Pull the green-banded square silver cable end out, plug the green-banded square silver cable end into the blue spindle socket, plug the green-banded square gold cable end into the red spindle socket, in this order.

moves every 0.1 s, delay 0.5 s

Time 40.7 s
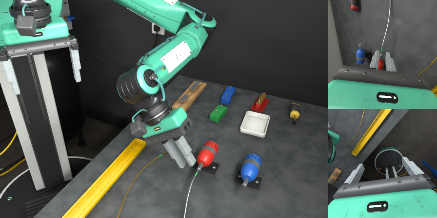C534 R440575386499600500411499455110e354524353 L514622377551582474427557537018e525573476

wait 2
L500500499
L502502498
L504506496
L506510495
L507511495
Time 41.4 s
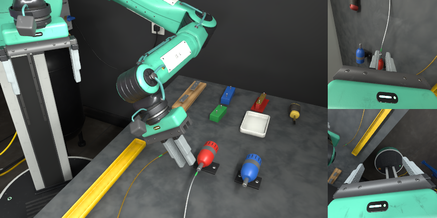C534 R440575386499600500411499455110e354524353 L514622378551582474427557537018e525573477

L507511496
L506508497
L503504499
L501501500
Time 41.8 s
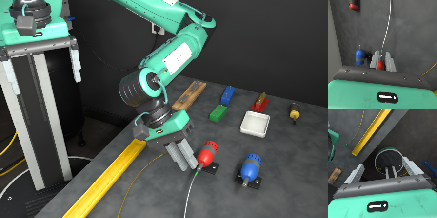C534 R440575386499600500411499455110e354524353 L516624376551582474427557537018e525573476

hold
hold
L498499500500499500482
hold
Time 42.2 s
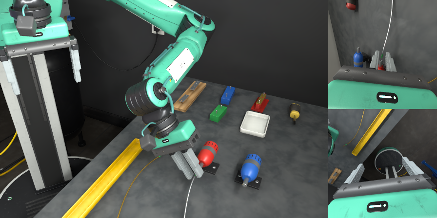C534 R440575386499600500411499455110e354524353 L519629374551582474427557537018e524575476

hold
hold
hold
hold
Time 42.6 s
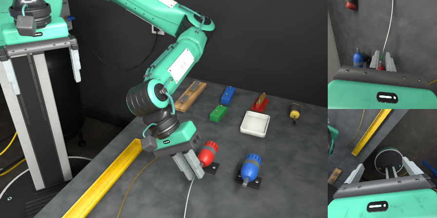C534 R440575386499600500411499455110e354524353 L519629374551582474427557537006e524575476

L497498497
L495498494
L493498489
L492498486
L497498485
L505499484
L516499482
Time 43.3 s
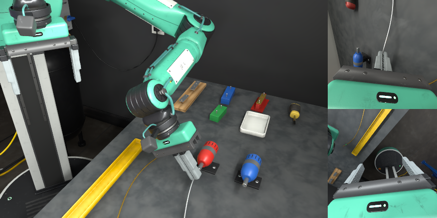C534 R440575386499600500411499455110e354524353 L519629374551582474427557537002e523575475

L526498481
L534498481
L537498483
L534498488
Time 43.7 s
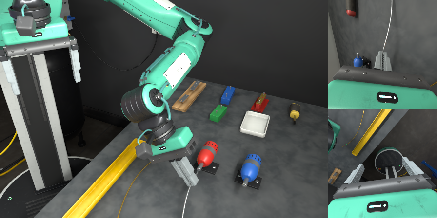C534 R440575386499600500411499455110e354524353 L517629368551582474427557537002e521576470

L526498494
L518497499500500499500
L510497502
L504498502
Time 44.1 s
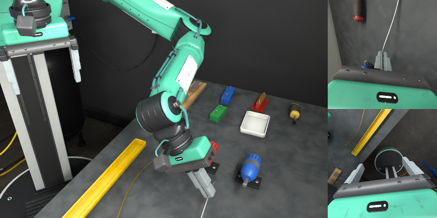C534 R440575386499600500411499455110e354524353 L528629360551582475427557537002e520575465

hold
hold
hold
L499499502
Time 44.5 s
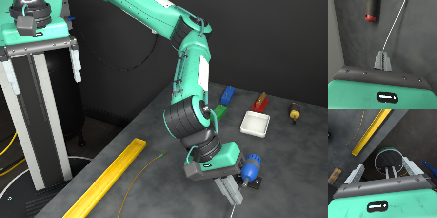C534 R440575386499600500411499455110e354524353 L540629357551582475427557537002e520573463

L500499504
L501499506500500501500
L501499507
L502498507
L502498507
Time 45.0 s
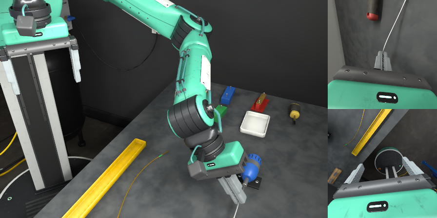C534 R440575386499600500411499455110e354524353 L541629357552582475427557537002e520573463

L502498507
L501498505500500499500
L500498503
L500498503
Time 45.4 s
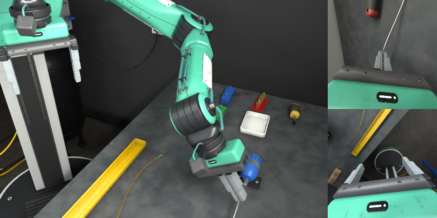C534 R440575386499600500411499455110e354524353 L542629359551582474426557537002e521573465

L500498503
L500498504
hold
L500498503
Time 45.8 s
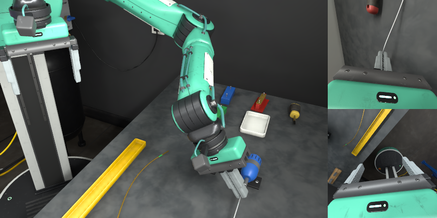C534 R440575386499600500411499455110e354524353 L543629361551582474427557537002e522573468

L500498504
hold
L500498504
L500498504
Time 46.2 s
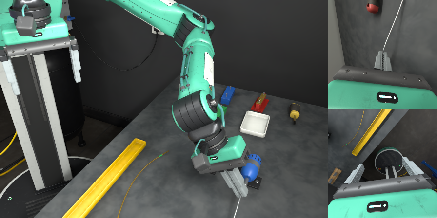C534 R440575386499600500411499455110e354524353 L543629361551582474427557537002e522573469

hold
hold
L499498501500500500516
L499498502
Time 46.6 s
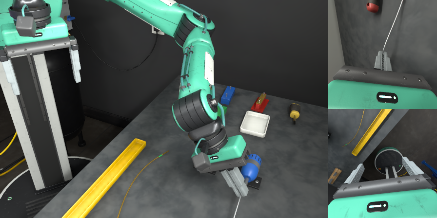C534 R440575386499600500411499455110e354524353 L544629362551582474427557537002e522573469

L496494503
L491491505501500500500
L483485510502501502500
L476482517504503505500
L470482524507506508500
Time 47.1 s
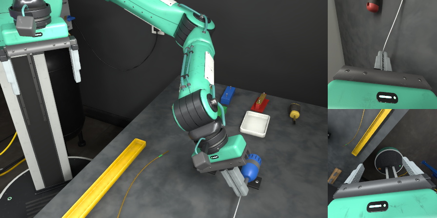C534 R440575386499600500411499455110e354524353 L544629362551582474427557537010e523573470

L466486528509508511500
L465491529509509513500
L465495529510510513500
L465499530510510513500
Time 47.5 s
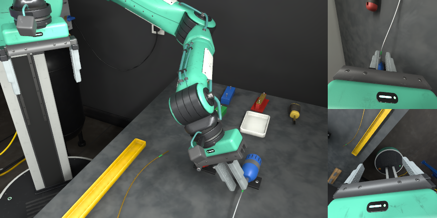C534 R440575386499600500411499455110e354524352 L539625366549584475426555539018e525571473

L465501530510510513500e504497511
L465505531510510513500e503498510
L466508531510509513500
L466513532510508512500
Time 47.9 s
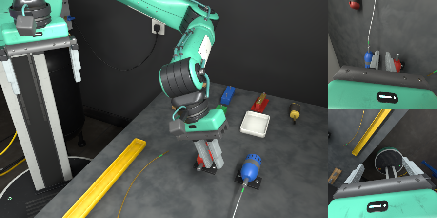C534 R440575386499600500411499455110e354524353 L527620376534592480424540551018e527569478

L468517530508508510500
L473522525505505506500
L479525520
L487521512
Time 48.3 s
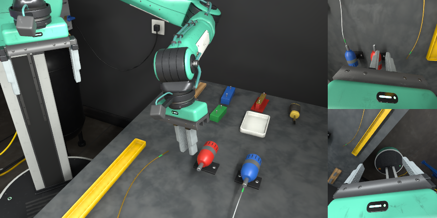C534 R440575386499600500411499455110e354524353 L513621388515598489428518567018e529568484

L494514505
L497507501
hold
L499499501
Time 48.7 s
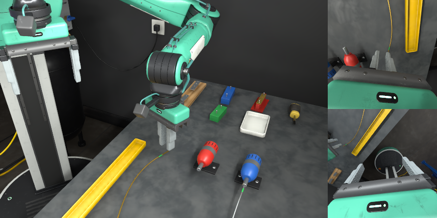C534 R440575386499600500411499455110e354524353 L501628400501600500434501575018e529571489

hold
hold
L498500500
L498503499
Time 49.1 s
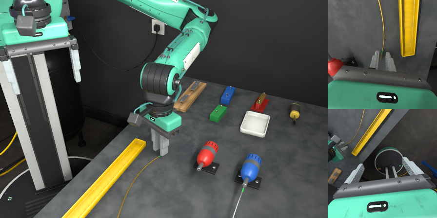C534 R440575386499600500411499455110e354524353 L498635404500600500434500575018e528573491

L497506499500499500500
L498508500
L498507500
L499505500
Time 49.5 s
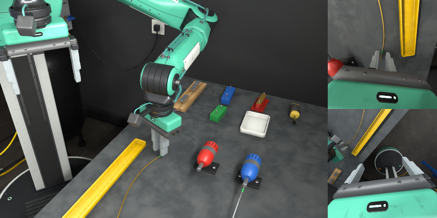C534 R440575386499600500411499455110e354524353 L498635404500600500434500575018e528573491

hold
hold
L499499500500500500482
hold
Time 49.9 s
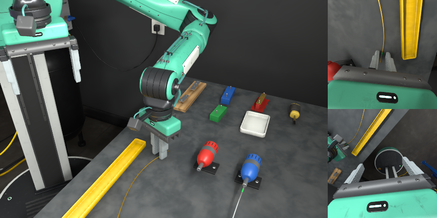C534 R440575386499600500411499455110e354524353 L497638403500600500433500574018e528575491

hold
hold
hold
hold
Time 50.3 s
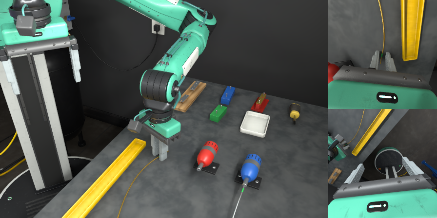C534 R440575386499600500411499455110e354524353 L497639403500600500433500574018e527575491

L498495500
L498491498
L497485491500498500500
L496481482500496500500
L498481471500493500500
L502484460500489500500
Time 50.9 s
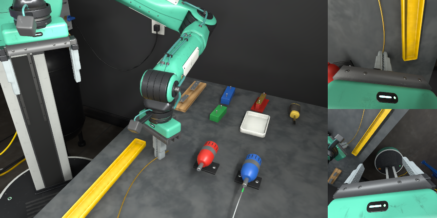C534 R440575386499600500411499455110e354524353 L497639403500600500433500574002e527575491

L510489455500487500500
L517492456500486499500e488497461
L525494461500486499500e490494466
L530496466499487499500e490495471
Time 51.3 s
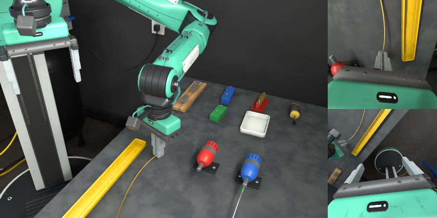C534 R440575386499600500411499455110e354524353 L496633398500600500430500571002e527574487

L530498477499490500500e493495480
L527498487499494500500
L520498496499497499500
L511499502
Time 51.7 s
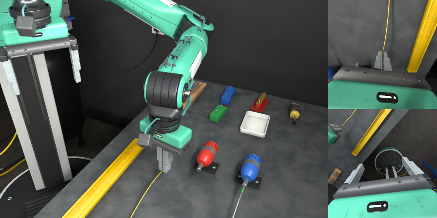C534 R440575386499600500411499455110e354524353 L502629379500600501417499556002e522574471

L504499503
hold
hold
hold
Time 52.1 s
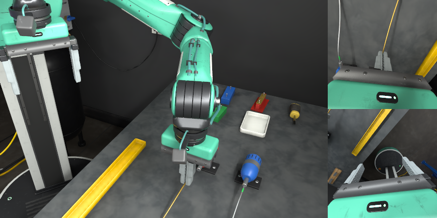C534 R440575386499600500411499455110e354524353 L514628370499600501411499546002e520572463

hold
L500499502
L500499503501499501500
L501499505
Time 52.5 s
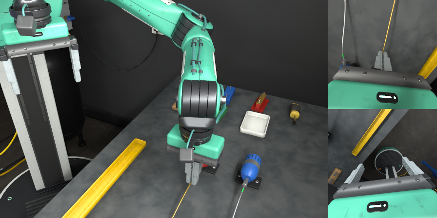C534 R440575386499600500411499455110e354524353 L516628370500600500411500545002e520571464

L501498506500500501500
L502498506
L502498506
L502499507
L502499507
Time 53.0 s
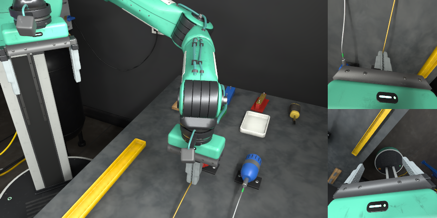C534 R440575386499600500411499455110e354524353 L517629371499600501410499545002e520571464

hold
hold
hold
L500498503
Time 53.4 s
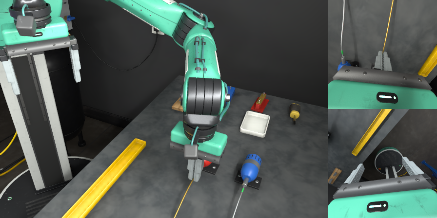C534 R440575386499600500411499455110e354524353 L518628374498600501411498545002e522571467

L500498504
hold
L500499504
hold
L500499504
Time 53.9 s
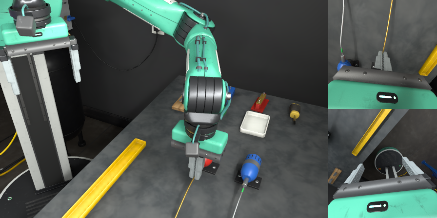C534 R440575386499600500411499455110e354524353 L518628374498600501411498545002e522571468

hold
L500499503
hold
hold
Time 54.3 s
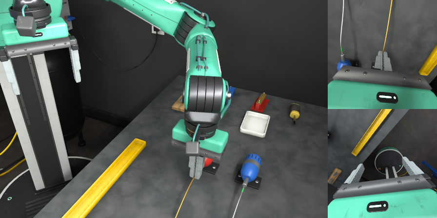C534 R440575386499600500411499455110e354524353 L519628375498600500411498545002e523571468

L499499501500500500516
L499498502501500500538
L499494502
L499489500
L498480499500500499500
L498471498
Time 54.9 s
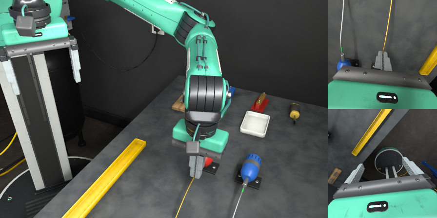C534 R440575386499600500411499455110e354524353 L519628375498600500411498545002e523571469

L497462497
L496456496
L495459495
L495466495
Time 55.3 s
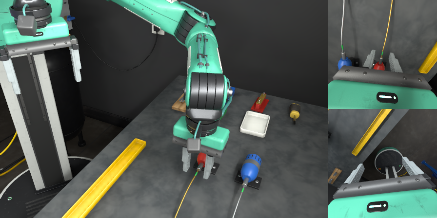C534 R440575386499600500411499455110e354524353 L519626376498600501411498545040e523570468

L496477496
L497485498
L498493500
hold
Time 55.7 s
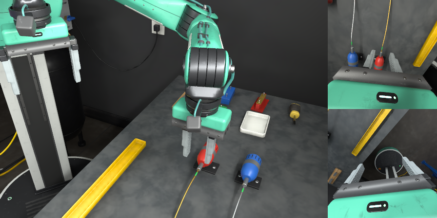C534 R440575386499600500411499455110e354524353 L518612374499600501411498545040e524566467

hold
hold
hold
hold
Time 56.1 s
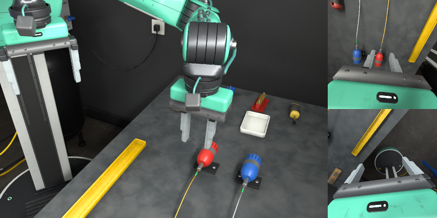C534 R440575386499600500411499455110e354524353 L517601372499600501411498545040e524562464

hold
hold
hold
hold
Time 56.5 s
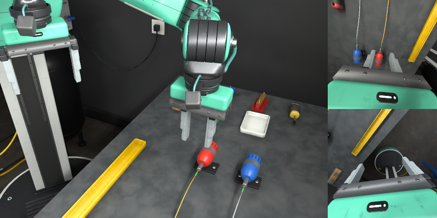C534 R440575386499600500411499455110e354524353 L517601372499600501411498545040e524561464

hold
hold
hold
hold
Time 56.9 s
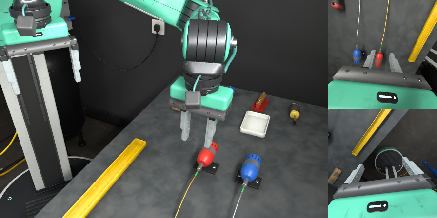C534 R440575386499600500411499455110e354524353 L517601372499600501411498545040e524561464

done
